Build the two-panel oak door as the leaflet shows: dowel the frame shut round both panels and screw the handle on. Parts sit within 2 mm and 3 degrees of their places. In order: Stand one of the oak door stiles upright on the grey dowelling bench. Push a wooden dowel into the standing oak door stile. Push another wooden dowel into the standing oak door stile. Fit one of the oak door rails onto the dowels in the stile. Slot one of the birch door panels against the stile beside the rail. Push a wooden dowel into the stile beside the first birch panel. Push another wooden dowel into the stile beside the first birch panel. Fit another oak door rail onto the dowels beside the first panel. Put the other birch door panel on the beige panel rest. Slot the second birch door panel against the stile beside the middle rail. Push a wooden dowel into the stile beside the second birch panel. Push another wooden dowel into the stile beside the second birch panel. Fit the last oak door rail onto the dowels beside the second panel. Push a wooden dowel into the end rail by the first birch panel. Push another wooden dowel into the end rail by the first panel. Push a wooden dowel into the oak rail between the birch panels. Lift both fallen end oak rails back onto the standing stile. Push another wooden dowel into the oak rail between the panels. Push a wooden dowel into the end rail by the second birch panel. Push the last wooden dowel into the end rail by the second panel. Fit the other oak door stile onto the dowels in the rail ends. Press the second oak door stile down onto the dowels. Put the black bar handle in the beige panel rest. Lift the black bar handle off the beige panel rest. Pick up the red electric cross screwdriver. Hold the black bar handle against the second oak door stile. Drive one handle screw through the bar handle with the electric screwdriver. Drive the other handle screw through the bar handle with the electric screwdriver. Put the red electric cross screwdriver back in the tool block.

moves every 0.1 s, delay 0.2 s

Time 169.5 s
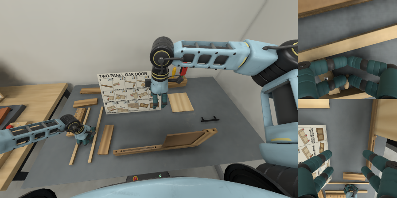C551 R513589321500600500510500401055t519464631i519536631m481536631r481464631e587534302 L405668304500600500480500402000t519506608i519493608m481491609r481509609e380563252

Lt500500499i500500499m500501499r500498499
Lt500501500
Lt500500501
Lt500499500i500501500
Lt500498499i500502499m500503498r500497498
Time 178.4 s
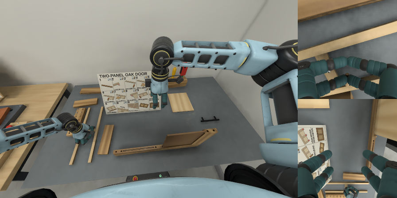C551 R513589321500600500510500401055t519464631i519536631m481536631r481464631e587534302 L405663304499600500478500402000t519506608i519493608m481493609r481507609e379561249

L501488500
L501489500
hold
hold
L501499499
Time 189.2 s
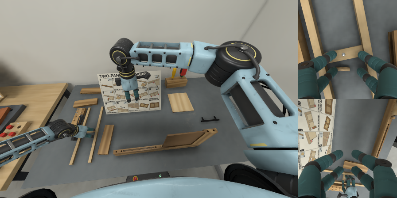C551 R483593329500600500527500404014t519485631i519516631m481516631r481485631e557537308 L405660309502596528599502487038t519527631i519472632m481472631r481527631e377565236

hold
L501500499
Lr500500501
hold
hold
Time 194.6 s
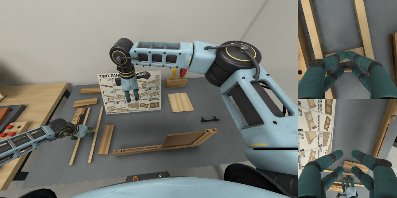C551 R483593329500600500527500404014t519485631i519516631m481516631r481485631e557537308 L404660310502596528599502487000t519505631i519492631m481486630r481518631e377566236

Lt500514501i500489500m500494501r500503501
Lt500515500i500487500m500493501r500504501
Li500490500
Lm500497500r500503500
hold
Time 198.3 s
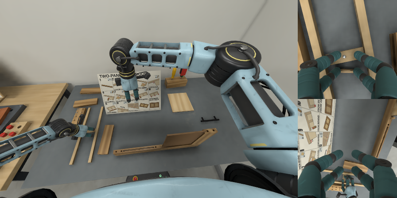C551 R483593329500600500527500404014t519485631i519516631m481516631r481485631e556537308 L404661310502596528599502487022t519520631i519481631m481479631r481520631e377566237

L500492499
L501491499
L502493499
Lr500500499
hold
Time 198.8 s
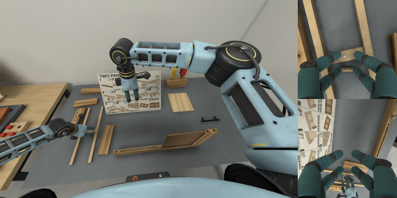C551 R483593329500600500527500404014t519485631i519516631m481516631r481485631e557537308 L404659310502596528599502487022t519520631i519481631m481481631r481519632e377565236

hold
L503499499498498507500r500501500
L505498498497497513500
L507497498496495518500
L507497498496495519500
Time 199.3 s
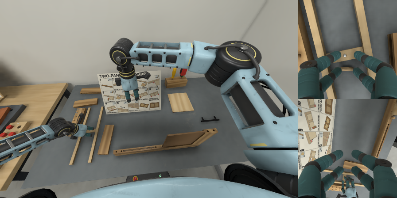C551 R483593329500600500527500404014t519485631i519516631m481516631r481485631e557537308 L405658310496596526599507488022t519520631i519481631m481481631r481519631e377566237

L505500499497496514500
L503502499
L502504499
L501504499
L499503499
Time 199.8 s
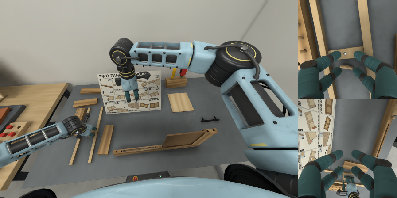C551 R483593329500600500527500404014t519485631i519516631m481516631r481485631e556537308 L405659310478595522597524492022t519520631i519481631m481481631r481520631e379571241

L497501500
L495500500
L495500500
L495499500
L495499500
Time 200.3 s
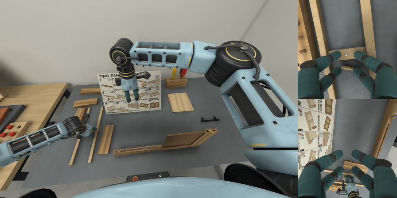C551 R483593329500600500527500404014t519485631i519516631m481516631r481485631e557537308 L404660310478595522597524492022t519520631i519481631m481481631r481520631e379571241

L495499500
L495499500
L499496499
L503491499
L504478499
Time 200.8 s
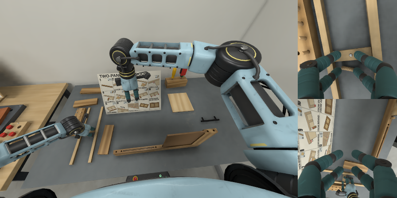C551 R483593329500600500527500404014t519485631i519516631m481516631r481485631e557537308 L402660310478595522597524492022t519520631i519481631m481481631r481520631e379571241

L503468499
L502472499
L501483499
hold
hold
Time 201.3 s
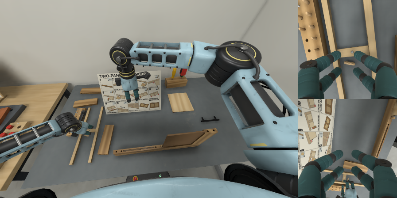C551 R483593329500600500527500404014t519485631i519516631m481516631r481485631e557537308 L403651310478595522597524493022t519520631i519481631m481481631r481520631e377567239

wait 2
Lt500502500i500497501m500497500r500502500
Lt500513503i500486504m500486503r500513503
Lt500530503i500470503m500470503r500530503
Lt500536501i500460500m500460500r500539501
Lt500532497i500466497m500465497r500535497
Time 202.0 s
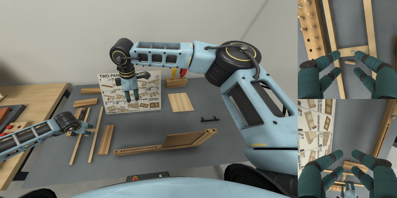C551 R483593329500600500527500404014t519485631i519516631m481516631r481485631e557537308 L403650310478595522597524492030t519523632i519477632m481477632r481523632e377566239

Lt500519496
Lm500490497
hold
hold
L501500498499507500500t500488500i500511500m500511500r500488500
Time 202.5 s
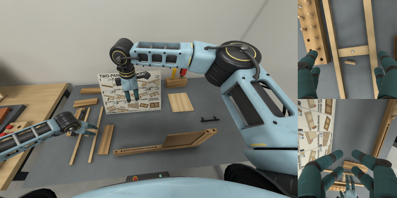C551 R483593329500600500527500404014t519485631i519516631m481516631r481485631e557537308 L403650310478595522597524492111t519565631i519435631m481434631r481565631e377566239

L502501498498513500500m500512500r500488500
L502502497497518500500t500488500i500511500m500511500r500489500
L503503497496519500500t500489499i500510499m500510499r500490499
L502503497496520499500t500488495i500510499m500511499r500489499
L503502497496520499500t500488490i500510496m500511495r500489495
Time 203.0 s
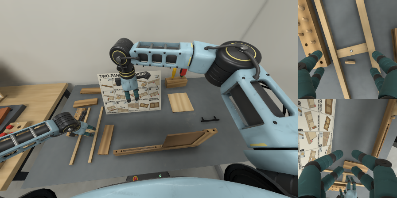C551 R483593329500600500527500404014t519485631i519516631m481516631r481485631e557537308 L403651309482596522594524475086t519550631i519448632m481447631r481552631e377565238

L502502497496520499500t500483483i500512488m500513488r500487488
L502502497496520499500t500486485i500517482m500517482r500483482
L502502497496520500500t500489489i500514484m500514485r500486485
L502502498496520500500t500492494i500511488m500510489r500490489
L503502498496520500500t500491497i500508493m500508493r500492493
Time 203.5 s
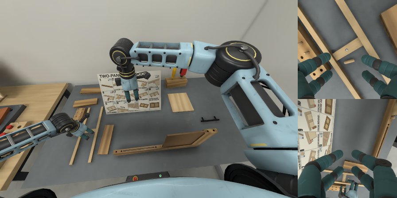C551 R483593329500600500527500404014t519485631i519516631m481516631r481485631e557537308 L404652308490597521583520447042t519527612i519469616m481469616r481530616e377564237

L503503497496520499500t500491499i500508496m500508496r500492496
L503503497496519499500t500494499i500509498m500509498r500491498
L502502497496519499500t500495500m500506499r500494499
L503502497496520499500i500506500m500506500r500494500
L502502497496520499500t500499499i500502499m500502499r500498499
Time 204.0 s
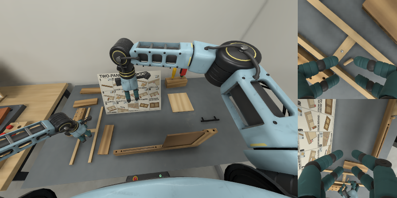C551 R483593329500600500527500404014t519485631i519516631m481516631r481485631e557537308 L405654308496599517564515425019t519516609i519481609m481481609r481519609e377564237

L502503498496520500500t500495497i500507496m500507496r500493496
L502502498496520500500t500499500i500502500m500502500r500498500
L503502497496520500500t500501501
L503502497496519499500
L503503497496519499500
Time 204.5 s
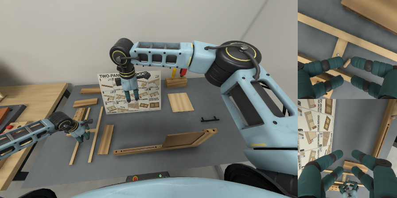C551 R483593329500600500527500404014t519485631i519516631m481516631r481485631e557537308 L405655307501599511539510408011t519513609i519486608m481486608r481514608e377565238

L503503497496520499500
L502503497496520500500
L503502497496520500500
L502502498496518500500
L503502498496516500500
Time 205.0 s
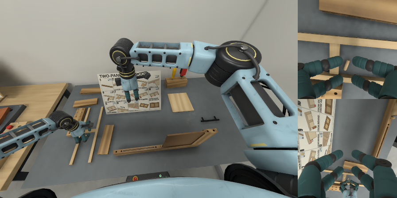C551 R483593329500600500527500404014t519485631i519516631m481516631r481485631e557537308 L406656306504600505514505401013t519515609i519485609m481485609r481515609e377566240

L503503498497512500500
L502504498498508500500
L501504499
L501504499500502500500
L501504499
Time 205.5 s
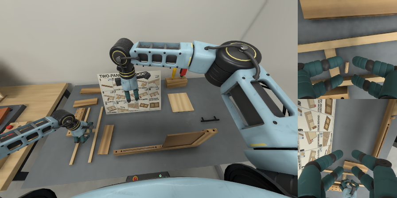C551 R483593329500600500527500404014t519485631i519516631m481516631r481485631e557537308 L407658305505600500494500400013t519515609i519485609m481485609r481515609e378568242

L501504499
L501504499
L500504500
hold
L501501499
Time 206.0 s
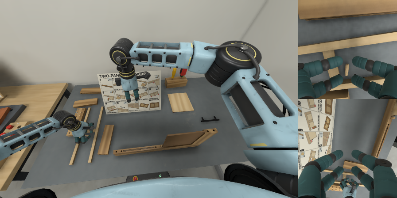C551 R483593329500600500527500404014t519485631i519516631m481516631r481485631e557537308 L407660305505600500493500400013t519515609i519485609m481485609r481515609e379569242

hold
hold
hold
L501502499500499500500
L501505499500497500500
L501507499500496500500
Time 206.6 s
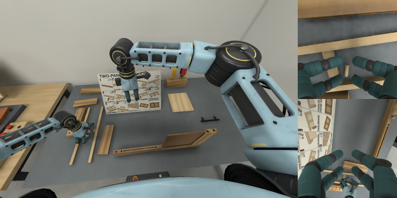C551 R483593329500600500527500404014t519485631i519516631m481516631r481485631e557537308 L407661305505600500493500400013t519515609i519485609m481485609r481515609e379569243

L501507498500496500500
L501508498
L501508498
L501508499
L501507499
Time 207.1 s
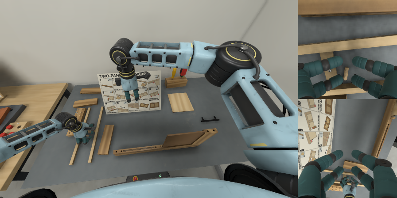C551 R483593329500600500527500404014t519485631i519516631m481516631r481485631e557537308 L407664305505600500498500400013t519515609i519485609m481485609r481515609e379571243

L501506500
L501505500
L501504499
L501503499
hold
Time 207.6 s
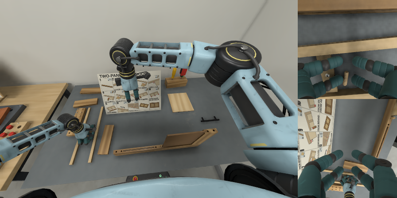C551 R483593329500600500527500404014t519485631i519516631m481516631r481485631e557537308 L407667305505600500498500400013t519515609i519485609m481485609r481515609e380573244

hold
hold
L501501499t500495500i500505500m500504501r500495500
hold
L500502499t500495500i500505500m500505500r500495500
L500502499t500495500i500505500m500505501r500495501
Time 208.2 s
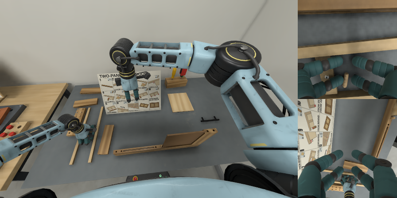C551 R483593329500600500527500404014t519485631i519516631m481516631r481485631e556537308 L407668305505600500498500400009t519512609i519487609m481487609r481512609e380573244

Lt500495500i500505500m500502501r500498501
L501502499t500495500i500505500m500499501r500501501
L501503499t500500499i500501499m500502499r500499499
Li500501498r500498499
hold
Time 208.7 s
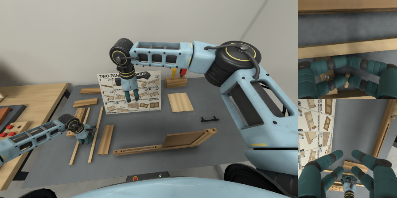C551 R482593329500600500527500404014t519485631i519516631m481516631r481485631e556537308 L406668305505600500498500400000t519506610i519493610m481491609r481509609e380573245

hold
Lt500498499i500502498m500503499r500496499
hold
hold
Lt500500499i500500499m500502500r500499500
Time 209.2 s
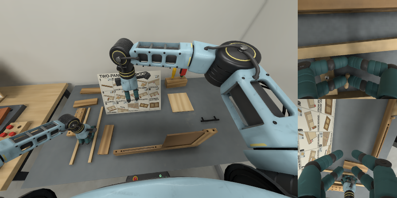C551 R482593329500600500527500404014t519485631i519516631m481516631r481485631e556537308 L406668305504600500498500400000t519507608i519493608m481491608r481508608e380573245

Lt500501500e500498503
hold
L500503499i500501500
Lt500498499i500502499m500503499r500497499
hold
hold
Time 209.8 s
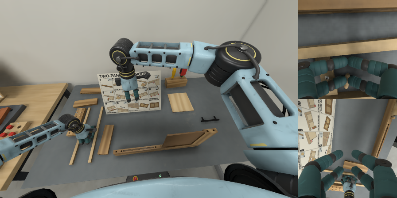C551 R482593329500600500527500404014t519485631i519516631m481516631r481485631e556537308 L406668305504600500498500400000t519508608i519493608m481491607r481509607e380572245

Lt500500501i500501500m500501500r500499500
Lt500501500
hold
Lt500499499i500502498m500503500r500497500
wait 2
L501499498
L501495498
L501491499m500503499r500497499
L501488499
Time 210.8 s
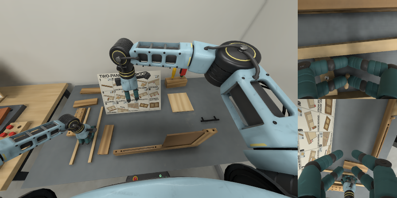C551 R482593329500600500527500404014t519485631i519516631m481516631r481485631e556537308 L406668305504600500498500400000t519507608i519494607m481491608r481508608e380572245

L501487499t500498499i500502499
L501488499t500499500i500501500m500501500r500499500
L501491499
hold
hold
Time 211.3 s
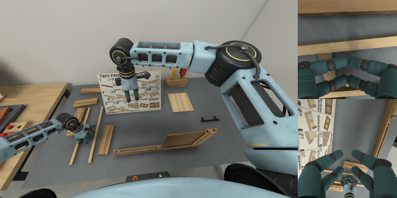C551 R483593329500600500527500404014t519485631i519516631m481516631r481485631e557537308 L407664305505600500498500400000t519507608i519494608m481492608r481507608e379570244

hold
L497499499500498499500
L492499499501496498500
L489499498501495497500
L488498498501495496500
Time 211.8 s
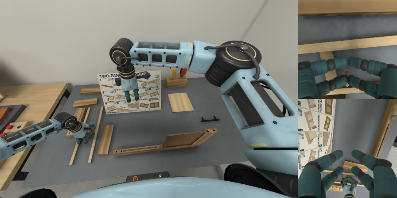C551 R483593329500600500527500404014t519485631i519516631m481516631r481485631e557537308 L406663305506600500499500400000t519507608i519493608m481492608r481507608e379570243

L488498497500495497500
L489498498500496497500
L490499498500496497500
L491500498500496497500
L493501498
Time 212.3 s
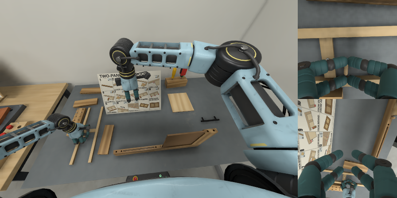C551 R483593329500600500527500404014t519485631i519516631m481516631r481485631e557537308 L401663304511599501506500400000t519507608i519493608m481493608r481507608e378567241

L496502499500498499500
hold
hold
hold
hold
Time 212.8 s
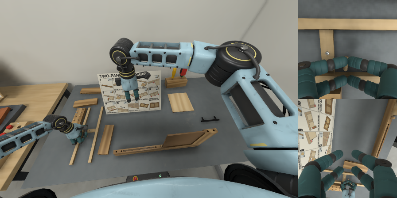C551 R483593329500600500527500404014t519485631i519516631m481516631r481485631e557537308 L398664304513599501509500400000t519507608i519493608m481493608r481507608e378567240

L505499499500501502500i500501500
L508499500500502504500t500503500i500497500m500497500r500503500
L510499500500503506500t500507501i500493501m500494501r500506501
L511499501500503507500t500507501i500492501m500493501r500507501
L511499501500503507500
L511499501500503507500t500502500i500497500
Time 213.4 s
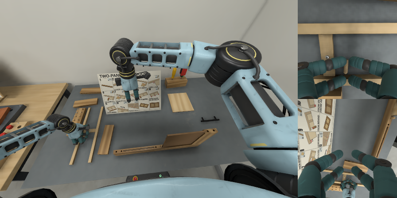C551 R483593329500600500527500404014t519485631i519516631m481516631r481485631e557537308 L401664304508600501507500400005t519511609i519489609m481489608r481511608e378568241

hold
hold
L502499499
hold
hold
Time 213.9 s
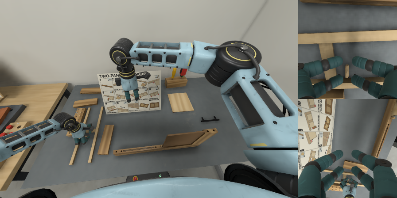C551 R483593329500600500527500404014t519485631i519516631m481516631r481485631e557537308 L403664305501600501504501400013t519514609i519485609m481485609r481514609e379569243

L501503499500501500500
L501506499500501499500
L501508499500502499500
L501508499500502499500
L501508499
L501507499
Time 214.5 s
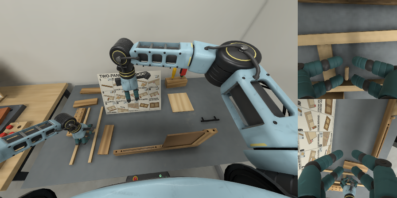C551 R483593329500600500527500404014t519485631i519516631m481516631r481485631e557537308 L403665305502600500503500400013t519514609i519485609m481485609r481514609e379570243

L501505499500500500500
hold
hold
L501500499
Lr500501501
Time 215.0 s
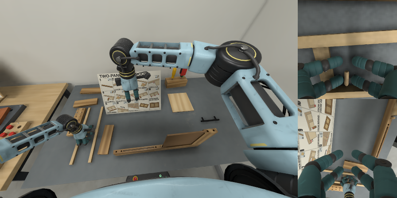C551 R483593329500600500527500404014t519485631i519516631m481516631r481485631e557537308 L403668305502600500502500400013t519514609i519485609m481486609r481514609e380571244

hold
Lt500495500i500505500m500504501r500496501
L501501499
Lt500495500i500505500m500505501r500495501
L501502499t500495500i500505500m500505500r500495500
L501503499t500495500i500505500m500505500r500495500
Lt500496500i500505500m500499500r500501500
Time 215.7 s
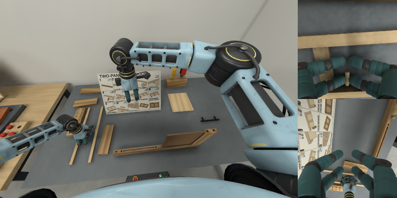C551 R483593329500600500527500404014t519485631i519516631m481516631r481485631e556537308 L403668305502600500502500400001t519508609i519491609m481490609r481509609e380572244

Lt500500499i500501499m500501499r500499499
Lt500499498i500503497m500504498r500496498
L501503499m500504498r500496498
Li500502498
hold
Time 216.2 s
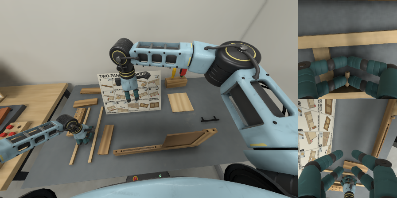C551 R482593329500600500527500404014t519485631i519516631m481516631r481485631e556537308 L403668305502600500502500400000t519506608i519493608m481491608r481509608e380572244

hold
L501495499
L501489499
L500484499
L497483499t500498499i500503498m500503499r500497499
L492487498
L487493499t500497499i500504498m500504498r500496498
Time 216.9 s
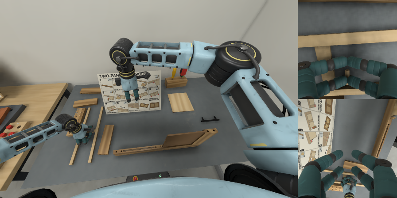C551 R483593329500600500527500404014t519485631i519516631m481516631r481485631e557537308 L403666304503600500502500400000t519506608i519493608m481493608r481507608e379570243

L485499499t500497498i500505497m500505497r500495497
L487503499
Lt500500499i500501499m500501499r500499499
hold
hold
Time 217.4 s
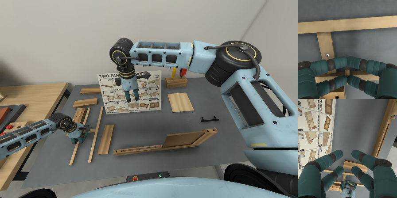C551 R483593329500600500527500404014t519485631i519516631m481516631r481485631e557537308 L398663304503600500502500400000t519505608i519494608m481493608r481507608e378568242

L500500499
Lt500499500
Li500501499
Lt500501500i500500499m500501500r500499500
Lt500504500i500497500m500498500r500503500
Lt500507501i500493501m500494501r500506501
Lt500507501i500493501m500493501r500507501
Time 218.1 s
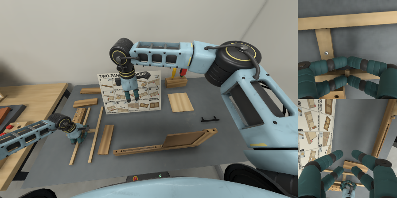C551 R483593329500600500527500404014t519485631i519516631m481516631r481485631e557537308 L397664304503600500502500400000t519507608i519493608m481492608r481507608e378568241

hold
hold
hold
hold
hold
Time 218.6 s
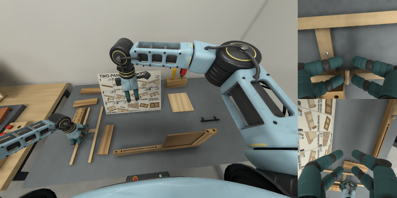C551 R483593329500600500527500404014t519485631i519516631m481516631r481485631e557537308 L397664304503600500502500400013t519515609i519485609m481485609r481514609e378568241

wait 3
L501497499
L501494499
L502488499
L504483499500500501500
L506479499500500502500
L508477499
L507480499500500502500
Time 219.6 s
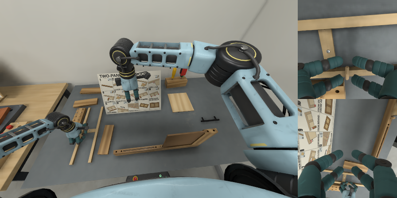C551 R483593329500600500527500404014t519485631i519516631m481516631r481485631e557537308 L398660304502600500502500400013t519515609i519485609m481485609r481515609e378567241

hold
hold
hold
L501499499
hold
hold
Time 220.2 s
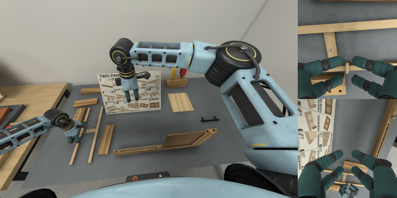C551 R483593329500600500527500404014t519485631i519516631m481516631r481485631e557537308 L400654304500600500502500400013t519515609i519485609m481485609r481515609e377564239

Lt500506507i500494507m500494507r500506507
Lt500520518i500479519m500479519r500521519
Lt500538521i500460522m500460522r500540522
Lt500542513i500459515m500459515r500541515
Li500467505m500467505r500533505
Lt500515500
hold
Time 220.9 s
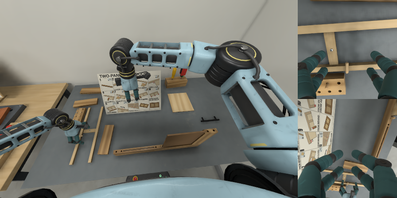C551 R483593329500600500527500404014t519485631i519516631m481516631r481485631e557537308 L400654304500600500502500400094t519557632i519447632m481447632r481553632e377564239

Lt500502500
Lt500495500i500505500m500506500r500494500
Lt500488500i500512500m500512500r500488500
Lm500511500r500489500
Lt500490499i500510499m500511499r500489499
Lt500490499i500510499m500511499r500489499
